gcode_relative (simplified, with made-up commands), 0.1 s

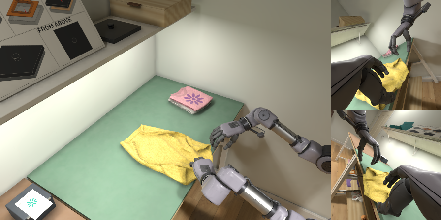R 601 -102 72, 29 31 -91, 61 67 42, 50, tips 15 15 124, 23 79 125, 5 79 125, -14 79 122, -35 80 109. L 600 76 72, 26 -33 -91, -56 72 -42, 50, tips 15 -14 124, 23 -79 125, 5 -79 126, -14 -79 122, -35 -80 109. Base. Camera 377 756 938, 41 -68 -61, -85 -52 1

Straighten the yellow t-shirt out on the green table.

T1 G91 G1 X0.0 Y0.0 Z0.0 A0.0 B0.0 C0.0 S49.9
T2 G91 G1 X0.0 Y0.0 Z0.0 A0.0 B0.0 C0.0 S49.4
M100 (base) 5.3 -0.5 0.0
